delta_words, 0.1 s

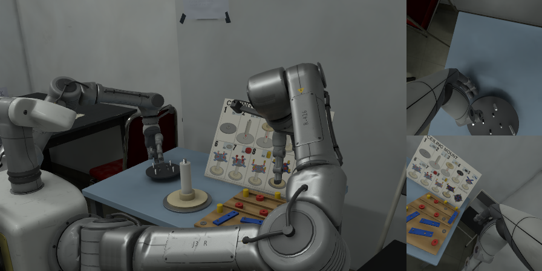R 182 374 861, 0 100 0, 68 0 73, 104, tips 9 -10 133, 25 112 135, 7 113 135, -11 113 131. L -193 574 1460, 20 62 -76, 15 -79 -60, 36, tips 14 -25 134, 25 -77 136, 7 -76 136, -11 -43 72. Base. Camera 611, -1 31 95, 100 5 0

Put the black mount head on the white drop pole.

R right 0 L right 4 down 2 near 17 tipaway 0 open 1t500500500i500500500m500498500r500501500 B500500500
